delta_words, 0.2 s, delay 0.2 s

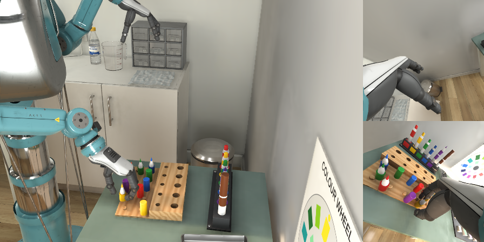R -151 600 757, 0 100 0, 94 0 -34, 30, tips 15 24 124, 24 69 125, 6 70 125. L -134 290 1190, 0 100 0, -94 0 -33, 96, tips 15 12 123, 21 -106 124, 4 -106 125. Base. Camera 630, 1 45 89, 100 -2 0

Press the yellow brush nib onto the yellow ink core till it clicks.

R down 2 close 13t500510500i500492500m500491500 L right 0
